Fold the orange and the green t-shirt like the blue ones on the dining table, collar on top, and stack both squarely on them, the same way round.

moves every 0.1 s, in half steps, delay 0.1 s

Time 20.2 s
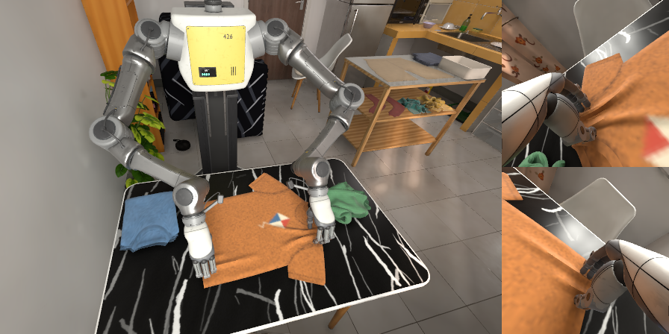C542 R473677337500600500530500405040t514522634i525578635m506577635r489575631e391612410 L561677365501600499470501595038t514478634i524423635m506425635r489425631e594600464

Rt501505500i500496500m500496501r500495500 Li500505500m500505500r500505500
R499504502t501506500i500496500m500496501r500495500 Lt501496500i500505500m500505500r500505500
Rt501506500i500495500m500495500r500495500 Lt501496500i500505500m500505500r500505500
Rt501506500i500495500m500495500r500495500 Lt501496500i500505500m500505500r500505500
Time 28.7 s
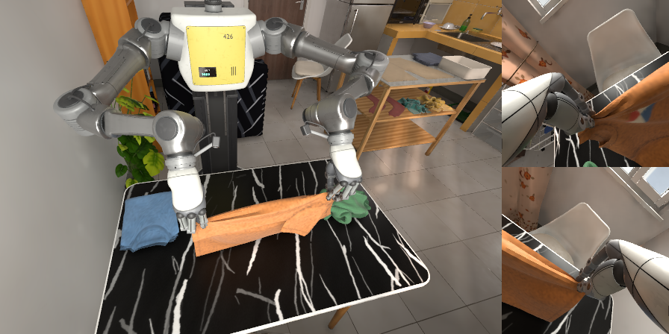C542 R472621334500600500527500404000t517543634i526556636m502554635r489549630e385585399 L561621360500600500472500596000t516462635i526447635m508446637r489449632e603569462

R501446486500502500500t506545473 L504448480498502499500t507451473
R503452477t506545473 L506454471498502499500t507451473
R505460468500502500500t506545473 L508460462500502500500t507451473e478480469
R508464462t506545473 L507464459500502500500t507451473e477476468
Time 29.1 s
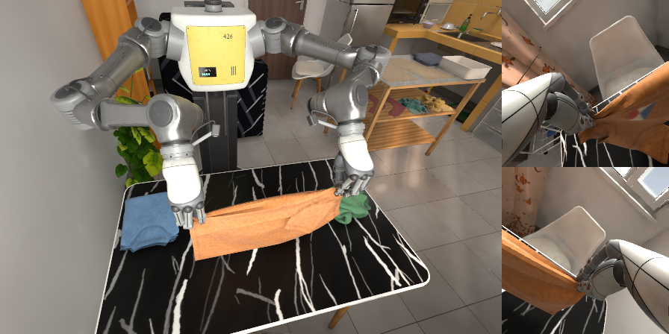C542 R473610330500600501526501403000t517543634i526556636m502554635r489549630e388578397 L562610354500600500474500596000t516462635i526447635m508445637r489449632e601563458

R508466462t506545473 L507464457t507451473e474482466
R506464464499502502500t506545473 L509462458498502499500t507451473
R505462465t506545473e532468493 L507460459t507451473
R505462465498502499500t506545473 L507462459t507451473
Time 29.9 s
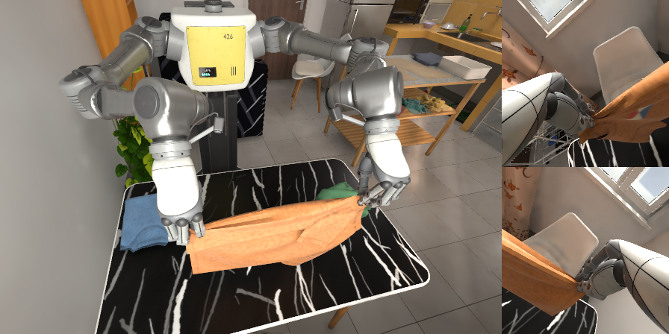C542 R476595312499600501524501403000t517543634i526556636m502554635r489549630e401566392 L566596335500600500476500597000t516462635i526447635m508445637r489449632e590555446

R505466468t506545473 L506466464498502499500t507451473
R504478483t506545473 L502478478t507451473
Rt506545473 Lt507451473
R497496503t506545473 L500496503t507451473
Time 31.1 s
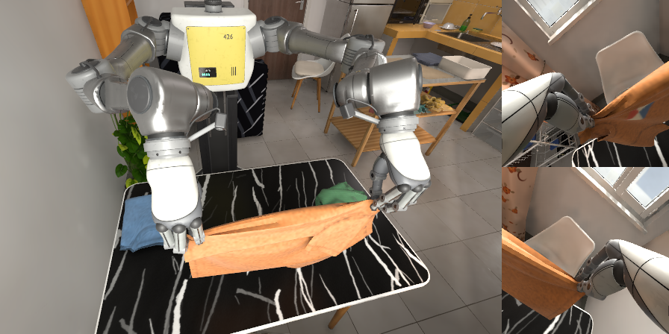C542 R477590307499600500523500403000t517543634i526556636m502554635r489549630e408561392 L568590328500600500477500597000t516462635i526447635m508445637r489449632e583552440

Rt506545473 Lt507451473
Rt506545473 Lt507451473
Rt506545473 Lt507451473
Rt506545473 Lt507451473
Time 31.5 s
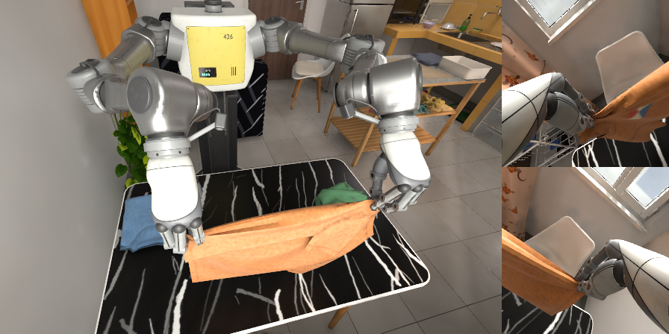C542 R477590307499600500523500403000t517543634i526556636m502554635r489549630e408561392 L568590328500600500477500597000t516462635i526447635m508445637r489449632e583552440

Rt506545473 Lt507451473
Rt506545473 Lt507451473
Rt506545473 Lt507451473
Rt506545473 Lt507451473
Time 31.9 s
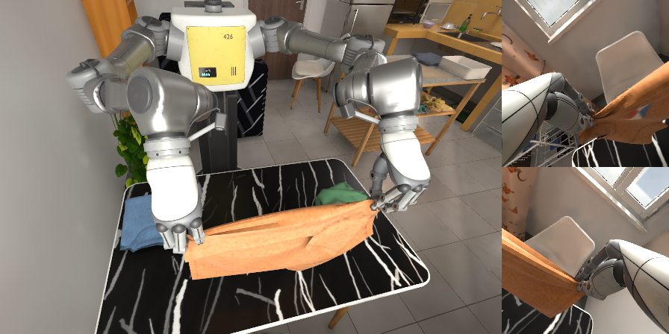C542 R477590307499600500523500403000t517543634i526556636m502554635r489549630e408561392 L568590328500600500477500597000t516462635i526447635m508445637r489449632e583552440

Rt506545473 Lt507451473
Rt506545473 Lt507451473
Rt506545473 Lt507451473
Rt506545473 Lt507451473
Rt506545473 Lt507451473
Rt506545473 Lt507451473
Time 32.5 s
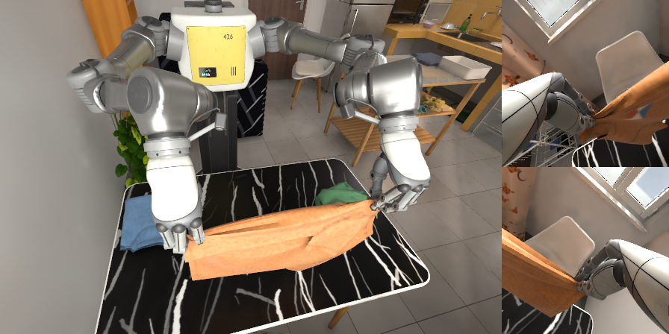C542 R477590307499600500523500403000t517543634i526556636m502554635r489549630e408561392 L568590328500600500477500597000t516462635i526447635m508445637r489449632e583552440

Rt506545473 Lt507451473
Rt506545473 Lt507451473
R499500504t506545473 L498498506t507451473
R496508517t506545473 L495506516t507451473
R492518532501500498500t506545473 L492518532t507451473
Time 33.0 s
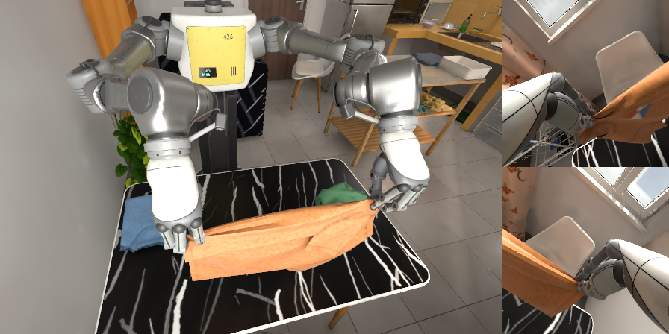C542 R477591307499600500523500403000t517543634i526556636m502554635r489549630e408562392 L568590329500600500477500597000t516462635i526447635m508445637r489449632e584552440

R490522538t506545473 L490524541502500501500t507451473
R490524541t506545473 L490522541t507451473
R488524540t506545473 L490522538t507451473
R490524538t506545473 L490524538t507451473
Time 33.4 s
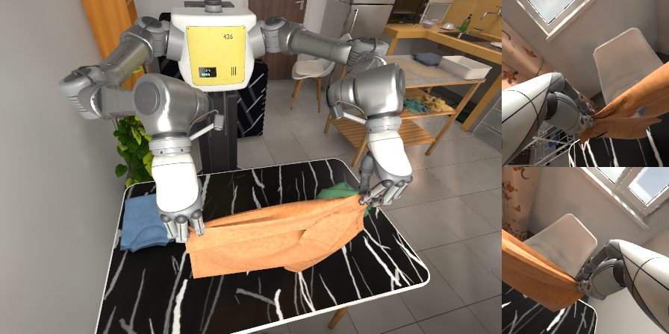C542 R476595314500600500523500403000t517543634i526556636m502554635r489549630e401567393 L566595335500600500477500597000t516462635i526447635m508445637r489449632e590555445

R491524536t506545473e474516507 L490526538t507451473
R491526536500500500500t506545473 L491524536500500500500t507451473e517510517
R491528536498500499500t506545473 L491526536497500500500t507451473
R489530535498500499500t506545473 L491530534t507451473
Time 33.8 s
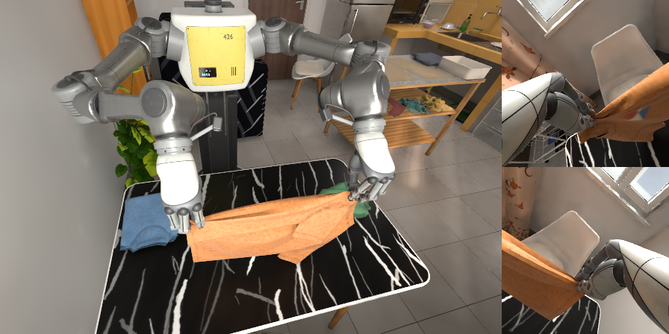C542 R474602322500600499523499403000t517543634i526556636m502554635r489549630e394571394 L564601344500600499476501597000t516462635i526447635m508445637r489449632e595557451

R491532534498500499500t506545473 L491532534497500500500t507451473
R490532531496500499500t506545473 L492532532496500499500t507451473
R492532532496500499500t506545473 L491532534496500499500t507451473
R492532532496500499500t506545473 L491530534496500499500t507451473
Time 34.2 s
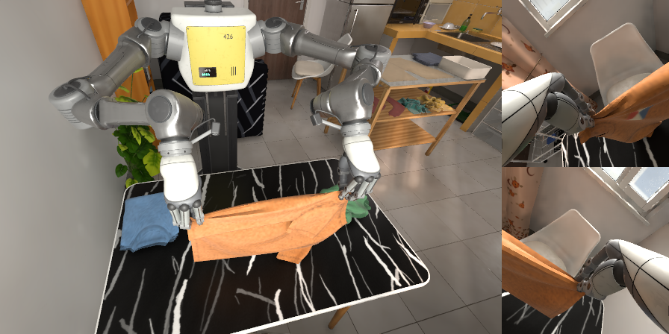C542 R472609329501600496523496403000t517543634i526556636m502554635r489549630e388577396 L562609351501600496476504597000t516462635i526447635m508445637r489449632e599562456

R491532534t506545473 L492530532496502499500t507451473
R491532534498500499500t506545473 L492532532496502499500t507451473
R492532532496500499500t506544474 L493532533t507451473
R492532532496500499500t506544474 L491532534496500499500t507451473
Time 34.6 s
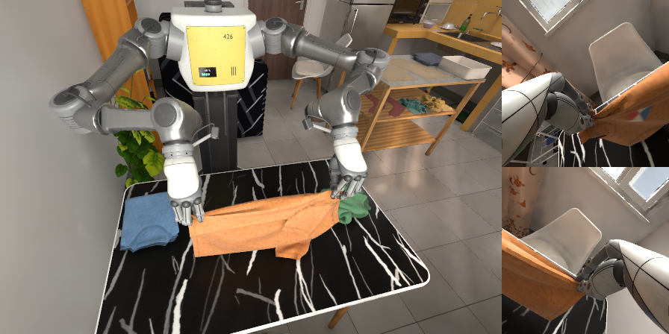C542 R471615335502600494523494403000t517543634i526556636m502554635r489549630e383583399 L561615356502600493477507597000t516462635i526447635m508445637r489449632e603567461

R491532534496500499500t506544474 L491532534t507451473e509518518
R491532534496500499500t506544473 L492532532496500499500t507451473
R491532534t506544474 L492530532496500499500t507451473
R492532532497500500500t506544474 L491532534496500499500t507451473
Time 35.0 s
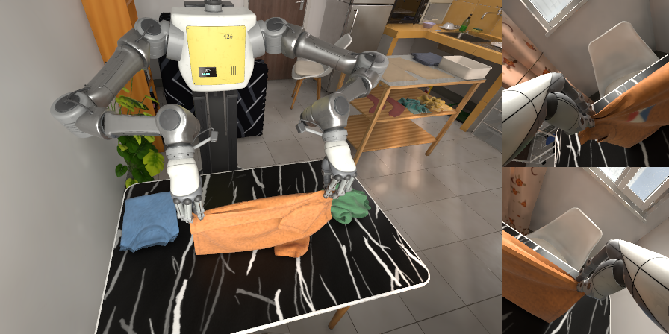C542 R469623343503599490523489403000t517543634i526556636m502554635r489549630e379589402 L559623364502599489477511597000t516462635i526447635m508445637r489449632e605571466

R492532532496500499500t506544474 L492532532t507451473
R492532532496500499500t506544474e486522514 L492532532496500499500t507451473
R491532534496500499500t506544474e486520514 L491532534t507451473
R492530532496500499500t506544474 L491532534496500499500t507451473
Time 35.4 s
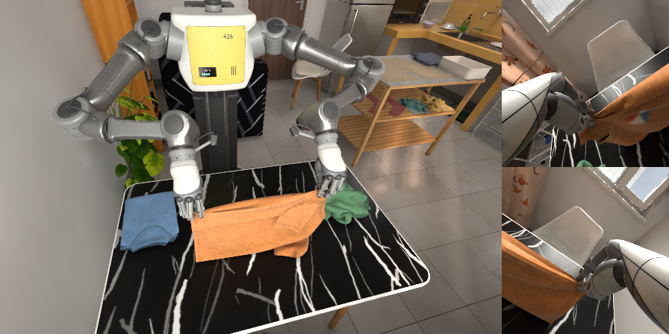C542 R468630348503599487523487404000t517543634i526556636m502554635r489549630e375595406 L558630370503599487477514596000t516461635i526447635m508445637r489449632e607576471

R492532532497500497500t506544474 L492532532496500499500t507451473
R492532532497500497500t506544474 L493532533496500499500t507451473
R491532534496500499500t506544474 L492532535496500499500t507451473
R491532534494500501500t506544474 L492530535494500498500t507452473e502520517
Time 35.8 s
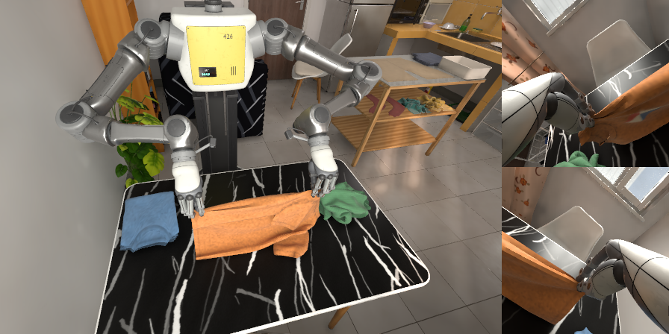C542 R466638356505599483522483404000t517543634i526557636m502554635r489549630e372601410 L556638377504598483477517596000t516461635i526447635m508445637r489449632e608582476

R492530535493500499500t506544474 L491530534494500498500t507452472e502524520
R492530535494500498500t506544474 L491530534494500498500t507452473e501528521
R491532536494500498500t506544474 L491532534493502499500t507452473
R489532535494500498500t506544474 L491530534493502499500t507452473
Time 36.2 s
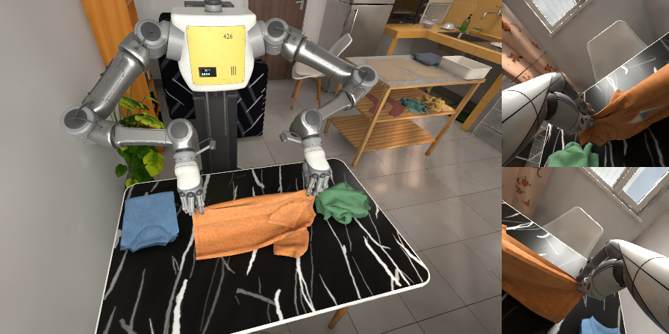C542 R464645363505598479522478405000t517544634i526557636m502554635r489549630e369607415 L554644384505597478477522595000t516461635i526447635m508445637r489449632e609588481

R491530534494500498500t506544474 L492530535494500498500t507452473
R491530534493500499500t506544474 L492530535494500498500t507452473
R492532535493500499500t506544474e489522522 L491532534493500499500t507452472
R491532534494500498500t506544474 L489532535493500499500t507452472
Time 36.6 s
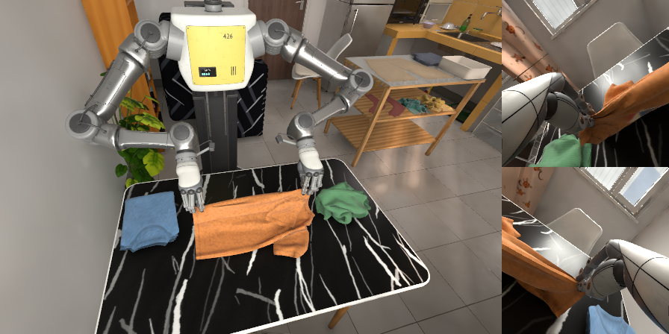C542 R462652370507596474522473406000t517544634i526557636m502554635r489549630e366613421 L553651391506596474478527594000t517461635i526447635m508445637r489449632e609594487

R491532534494500498500t506544474 L489532535494500498500t507452472
R491532534494500498500t506544474 L491530534494500498500t507452473e496524520
R491530534493500499500t506544474 L491530534494500498500t507452473e497522523
R491530534493500499500t506544474 L492530535494500498500t507452472e495524525
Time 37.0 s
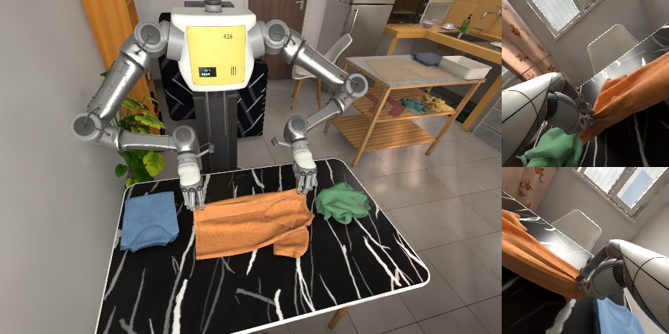C542 R461659377508595469521468408000t517544634i526557636m502554635r489549630e363618427 L551658398508595469478532592000t517461635i526447636m508445637r489449632e608600493

R492532535494500498500t506544474 L492532535493500499500t507452472
R491532536494500498500t506543474 L492532535493500499500t507452472
R491528536496500499500t506543474 L492528535494500498500t507452472
R491528536496500499500t506543474e493514525 L491526536496500499500t507452472
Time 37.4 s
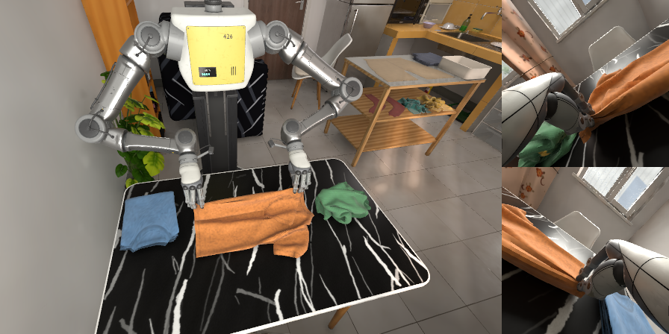C542 R459665384509593465521463409000t517544634i526557636m502554635r489549630e361624434 L549665406509593464478537590000t517461635i526446636m508445638r489449632e607606499

R490526538494500498500t506543474e491512524 L490526538496500499500t507452472
R490524538494500498500t506543474 L488526540494500498500t507452473
R490524538496500499500t506543474 L488524540494500498500t507452473
R491522536496500499500t506543474 L491522536496500499500t507452473e497512523
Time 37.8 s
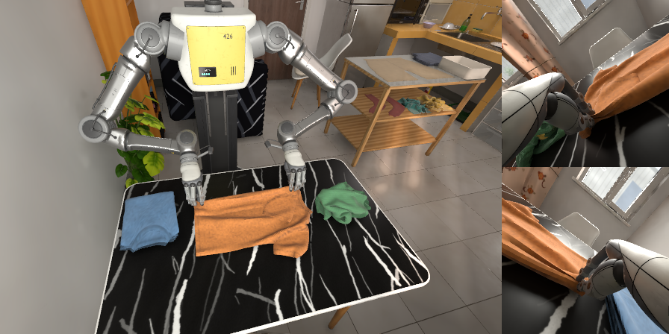C542 R457670391510592461521460411000t517544634i526557636m502554635r489549630e359627440 L548670412510592461478540589000t517461635i526446636m508445638r489449632e606611505

R494516526t506543474 L495514525497500500500t507452472
R497506510t506543474 Lt507452473
Rt506543474 Lt507452473
Rt506543474 Lt507452473
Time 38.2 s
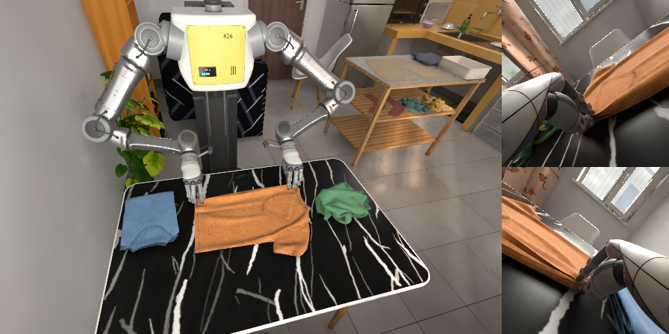C542 R456674396510591460521458411000t517544634i526557636m502554635r489549630e358629444 L547673417510591459479542588000t517461635i526446636m508445638r489449632e605613509

Rt506543474 Lt507452473
Rt506543474 Lt507452473
Rt506543474 Lt507452473
Rt506542475i493474486 L499500502t507453474i491526486m497517490
Rt503528485i496485492m504494496r500506501 Lt504467484i495514493m498508493r499493500
R499498502t499502497i498504498m504509500r500518502 L499498502t500493496i498495499m499492497r500486500
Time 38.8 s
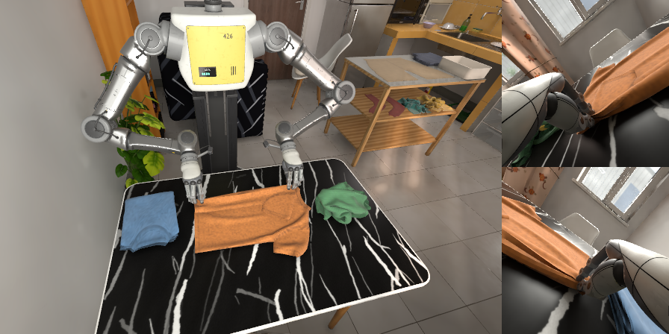C542 R456674396510591460521458411000t517544634i526557636m502554635r489549630e358629444 L547673417510591459479542588000t517461635i526446636m508445638r489449632e605613509

Rt497484500i499517500m503516500r500520502 Lt498511500i501483501m499486500r500481501
R499496502497500500500t497481501i498516500m502517500r500512500 L500496503t498515500i503479500m499483499r500489499
Rt497483501i499512500r500509499 Lt498515501i502485499m500488500r500491499
Rt499494500i500503499m500504500 Lt499505500i500496499m500495500
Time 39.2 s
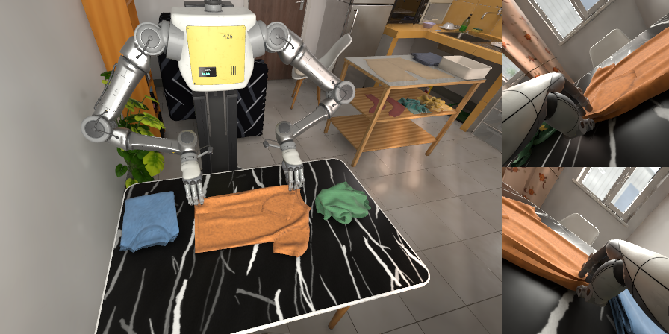C542 R456674396510591460521458412015t516537633i525568636m506567635r489568632e358629444 L546674417510591459479542588014t516464634i525434636m506434636r489432632e605613509

R497498503t500500501i500499500 Li500502499
Rt500501500 L499498502498502499500t500499500m500501500
R499496502t500501500
hold
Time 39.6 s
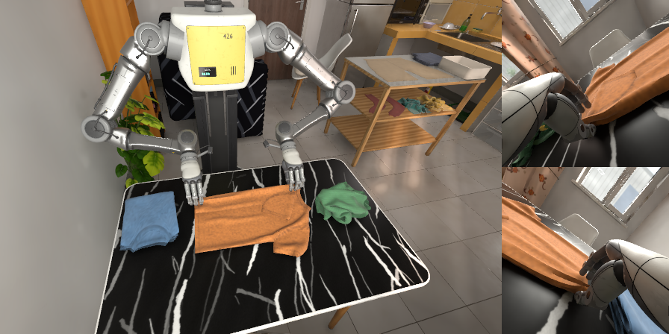C542 R456673396510591459521458412031t515527634i525574635m506574635r489574631e358629445 L547673418510591459479542588031t515473634i525426635m506426636r489426631e605613509

L499496502
R500498503
hold
hold
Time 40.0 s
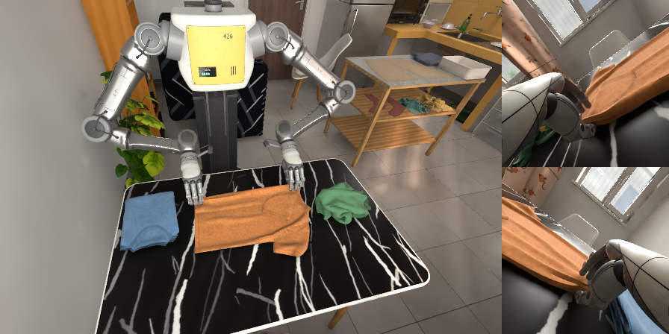C542 R456673396510591459521458412031t515527634i525574635m506574635r489574631e358629445 L547673418510591459480542588030t515473634i525426635m506426635r489426631e605613509

R497496503 L499496504
R496486507503500503500 L498488509504500501500
R495476512507500504500 L497476513509500502500
R496472515510500503500 L496470515510500503500
R496470515510500503500e497488485 L496470515510500503500
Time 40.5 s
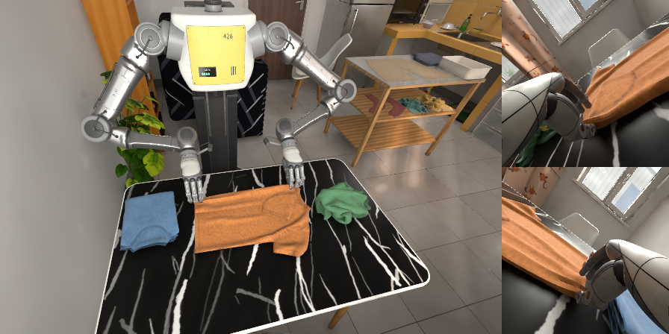C542 R456670397509592461521460411031t515527634i525574635m506574635r489574631e358629444 L546671419509592462479539590030t515473634i525426635m506426635r489426631e606611510

R498470512510500503500 L497468510510500503500
R501470508510500503500 L496468507509500502500
R503468505509500502500 L498468506509498502500e511476483
R503466505509500502500 L499466504509498502500
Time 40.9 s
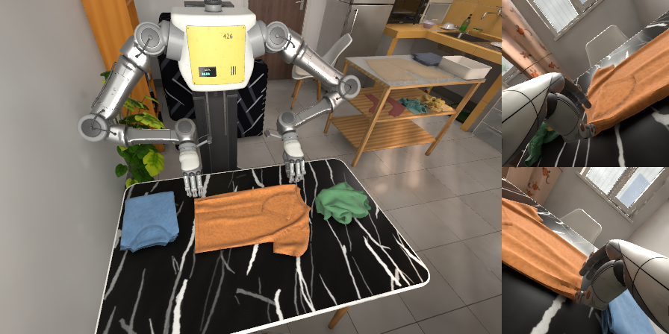C542 R455664400507595469522468408031t515527634i525574635m506574635r489574631e358627441 L546664422507595469478532592030t515473634i525426635m506426635r489426631e609606509

R503466505509500502500 L497466503512500502500
R503468505510500503500 L497466503510500500500
R505466504510500503500e512488473 L497466503509500502500
R503466505509500502500e512486473 L497468503509500502500
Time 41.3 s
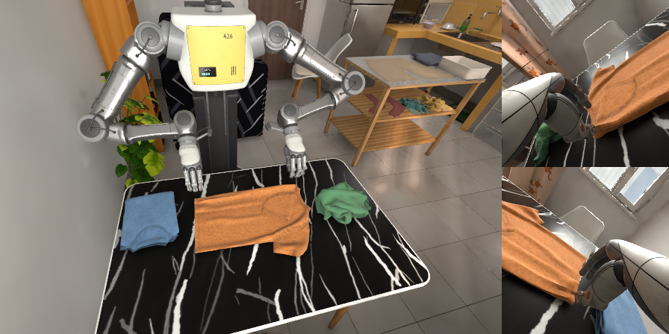C542 R456658401505597475523475406031t515527634i525574635m506574635r489574631e360625438 L545658423506597476477525594030t515473634i525426635m506426635r489426631e611601505

R503468505509500502500 L499468504509500502500
R502470504509500502500 L500468503509500502500
R502480504 L499480502
R500492503502500501500
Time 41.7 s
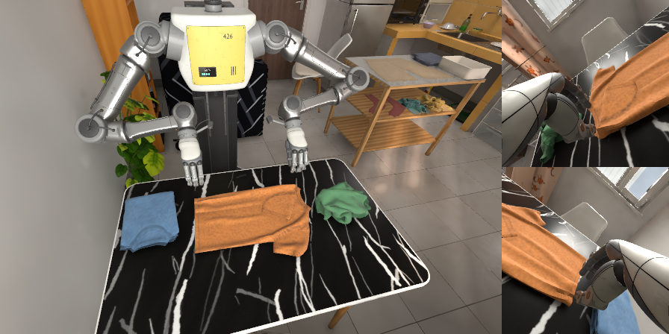C542 R457651402504598482523481404031t515527634i525574635m506574635r489574631e362623433 L545651423504598482477518596030t515473634i525426635m506426635r489426631e613596503

L499498502
hold
hold
hold
R501502486503500500500t500502500i500498500m500497500r500498500 L498502480503500500500t500498500i499502501m500502500r500502500
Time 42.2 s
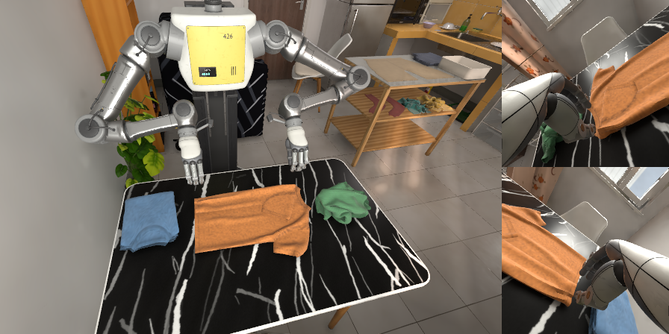C542 R457650402504598483523482404031t515527634i525574635m506574635r489574631e363623432 L545650423504598483477518596030t515473634i525426635m506426635r489426631e613595503

R504506470t501508499i500495499m500498500 L497504456504500501500t500495499i499501500
R505506463503500500500t500501500i500499500m500500501r500499500 L495504447504500501500t501485496i499507498m500505498e490500453
R504506464503500500500t500504499i500497499m500499500 L495504447t500498500i500502500m500501500e490498453
R502504466503500500500t500498500i500501500m500499500 L495504449502500501500t499504501i501499501
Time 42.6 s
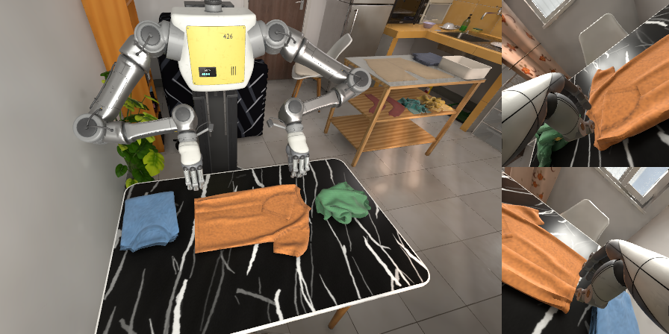C542 R458652396503599485523485404025t515531634i525571635m506573635r489572631e363621431 L545652414503599486477515596017t516463632i524431634m506430634r489428631e611596496

R503504468504500501500 L496504451504500501500m500498501
R504504467i500502501e505484481 L496504448i500499500
R505504465503500500500t500499501 L495506447502500501500
R504506464503500500500 L495506447502500501500
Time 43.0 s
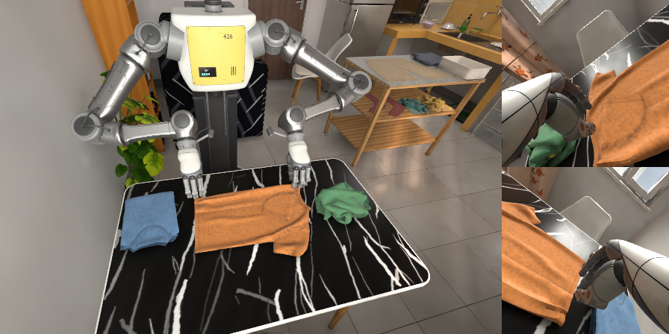C542 R459653388503599488523488404025t515530634i525572635m506572635r489573631e364619427 L544653402503599488477512597025t515470634i525428635m506428635r489428631e608596487

R504506464503500500500 L496504448503500500500
R504504467503500500500 L496504451503500500500e482498459
R504504467503500500500 L496504451502500501500e482494459
R504506467504500501500 L498504449502500501500
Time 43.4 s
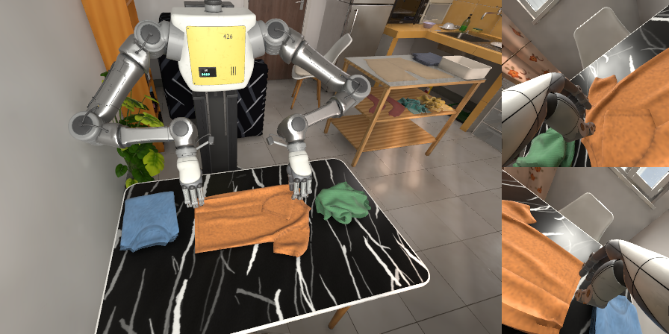C542 R460655380502600491523491403026t515530634i525572636m506572635r489573631e365617424 L543655391502600491477509597025t515470634i525428635m506428635r489428631e605597479

R505506465 L496504448504500501500
R505504465502500501500 L496504448
R504504467503500500500 L495504449502500501500
R504504467503502500500 L495504449502500501500
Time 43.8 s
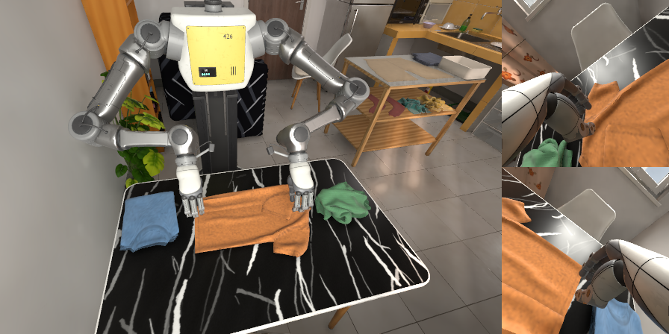C542 R461656374501600494523493403026t515530634i525572636m506572635r489573631e367615422 L543656381502600494477506597025t515470634i525428635m506428635r489428631e600596470

R504506467503500500500e514488483 L498504449503500500500
R505506465503500500500 L496504448503500500500
R504504464502500501500 L496504448502500501500
R504506467503500500500 L496504448502500501500e470494460
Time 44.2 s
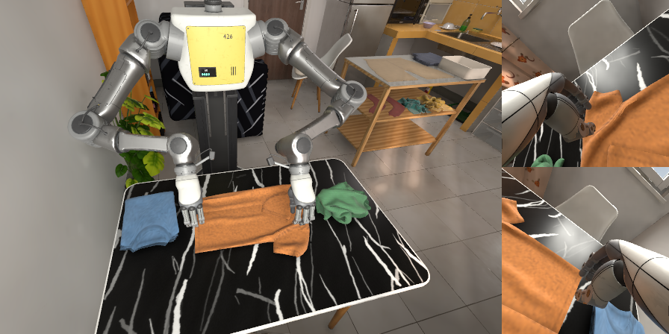C542 R462658365501600497523497403026t515530634i525572636m506572635r489573631e370613418 L542658368501600497477503597025t515470634i525428635m506428635r489428631e595597462

R504504467503500500500 L496506451502500501500
R505504465503500500500 L496504451503500500500
R504506467502500501500 L496506451503500500500
R503518471502500501500 L496518458
